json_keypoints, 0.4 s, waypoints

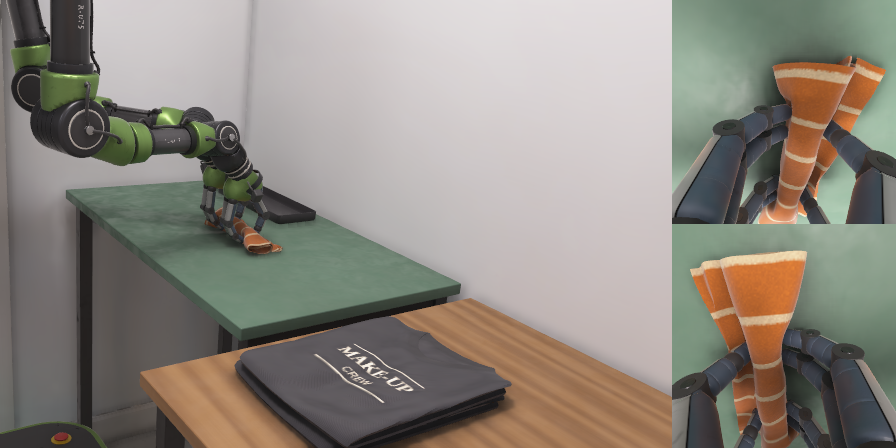R 465 -141 19, 0 0 -100, -100 2 0, 22, tips 0 -36 145, 12 5 144, -12 2 146. L 469 -38 21, 1 0 -100, 100 -2 1, 27, tips 0 43 145, 12 -1 145, -12 -2 146. Base. Camera -342 -1498 534, 60 75 -28, 80 -60 10
{"right": {"points": [465.0, -141.2, 139.4, 486.3, -141.5, 19.5, 444.5, -140.5, 19.3], "thumb": [0.0, -35.6, 144.8], "index": [11.5, 4.9, 143.6], "middle": [-11.5, 1.6, 145.9]}, "left": {"points": [467.9, -38.4, 140.9, 492.5, -38.6, 21.1, 445.4, -37.7, 20.7], "thumb": [0.0, 43.0, 145.2], "index": [11.5, -1.0, 145.3], "middle": [-11.5, -1.5, 146.1]}, "base": [0.0, 0.0, 0.000]}

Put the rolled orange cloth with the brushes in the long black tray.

{"right": {"points": [466.2, -140.5, 137.7, 478.7, -141.5, 17.6, 451.9, -140.8, 17.8], "thumb": [0.0, -26.8, 143.8], "index": [11.5, 0.7, 143.6], "middle": [-11.5, -8.2, 142.7]}, "left": {"points": [468.0, -37.1, 138.1, 482.7, -38.1, 18.1, 453.4, -37.3, 18.1], "thumb": [0.0, 31.8, 144.2], "index": [11.5, 5.7, 142.4], "middle": [-11.5, 6.6, 142.5]}, "base": [-0.8, -0.6, 0.000]}
